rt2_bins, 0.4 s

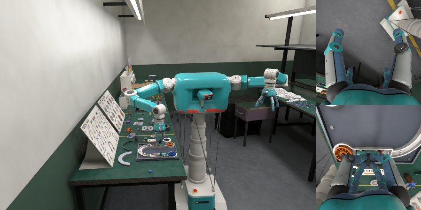R 399 -358 859, 1 0 -100, -69 -72 -1, 13, tips 0 -13 123, 13 0 123, 0 14 123, -13 0 123. L 394 360 1071, 0 0 -100, 0 -100 0, 126, tips 0 73 123, 73 0 123, 0 -73 123, -73 0 123. Base. Camera 1720 -411 1516, -95 3 -30, 4 100 -2

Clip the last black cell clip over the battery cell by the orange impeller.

0 127 128 118 128 105 125 255 128 128 128 128 128 128 128 128 128 129 128 128 128 128 128 128 128 128 0 128 128 128 128 128 128 128 128 128 128 128 128 128 128 128
